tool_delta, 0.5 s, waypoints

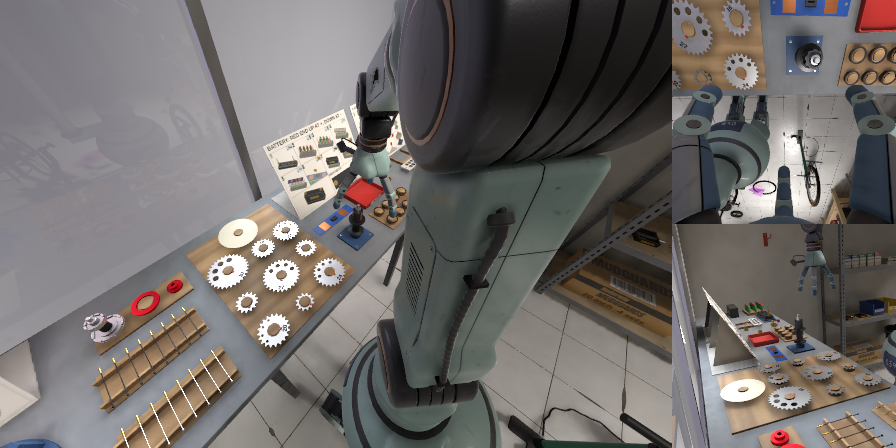R 81 411 461, 1 100 0, 96 -1 30, 142, tips 0 -82 147, 71 41 147, -71 41 147. Base. Camera 673, 0 74 67, 100 0 0

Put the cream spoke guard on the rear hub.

R551408515501501407500i500500500m500500500 B500500500
